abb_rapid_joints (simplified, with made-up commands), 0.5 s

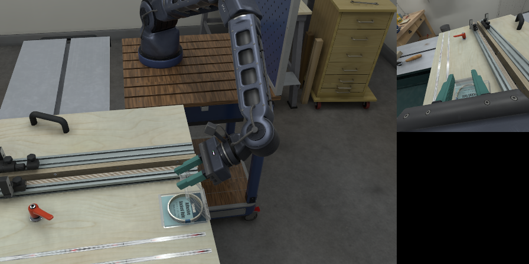R joints -115 57 -28 65 -37 74 111, 168 825 148, 86 0 -51, 0 -100 0, 39. Camera 258 1503 888, -14 -74 -65, -99 16 3
MoveAbsJ [-114.6,56.6,-28.3,65.4,-37.3,73.9,111.1], v10, fine, tool0;
g_MoveTo 39.2;

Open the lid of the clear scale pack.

MoveAbsJ [-123.9,67.5,-38.8,60.7,-50.7,86.5,116.0], v150, fine, tool0;
g_MoveTo 36.4;
